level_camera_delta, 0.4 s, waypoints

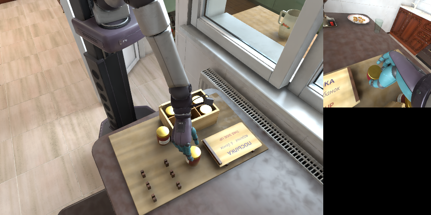R 94 723 401, 36 92 -14, -36 0 -93, 38, tips 15 10 124, 15 83 126, 6 43 74, -10 40 66, -22 39 59. Base. Camera 817, -3 76 65, 100 4 0

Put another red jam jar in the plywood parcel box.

R500508499500500500501t499500500i500500500m500500500r500500499l500500499
